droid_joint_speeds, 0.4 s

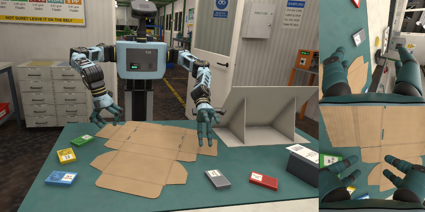R joints 93 28 -99 52 109 -74 -45, 639 -182 946, 10 27 -96, 38 88 28, 52, tips 19 -35 119, 19 33 120, -19 33 120, -19 -33 120. L joints 80 21 -92 45 41 -20 -129, 820 186 984, 91 -13 -41, 40 -6 91, 112, tips 19 66 131, 19 -66 131, -19 -66 131, -19 66 131. Torso joints 688. Base. Camera 1522 -133 1347, -93 17 -34, 16 99 4

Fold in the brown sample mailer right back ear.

[-0.02, -0.03, 0.01, -0.05, 0.00, -0.01, -0.03, 0.49, 0.000, 0.000, 0.000, 0.000, 0.000, 0.000, 0.000, 0.000, 0.000, 0.000, 0.000, 0.000, 0.00, 0.00, 0.00, 0.00, 0.00, 0.00, 0.00, 0.00, 0.000, 0.000, 0.000, 0.000, 0.000, 0.000, 0.000, 0.000, 0.000, 0.000, 0.000, 0.000, 0.000, 0.000, 0.000, 0.000]
